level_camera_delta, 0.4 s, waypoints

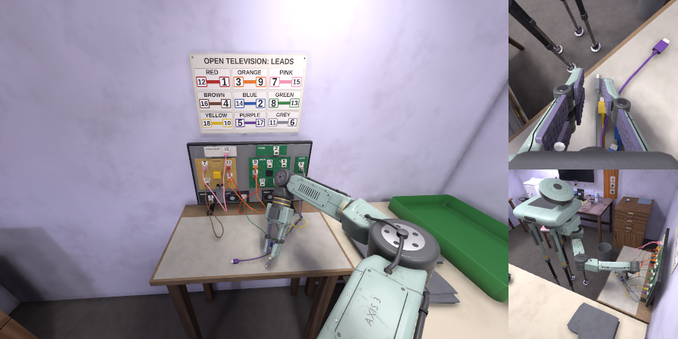R 58 501 390, -25 76 -61, -79 20 57, 22. Base. Head -3 27. Camera 561, 0 45 89, 100 0 0

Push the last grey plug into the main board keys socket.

R496528492499505500504 B500500500
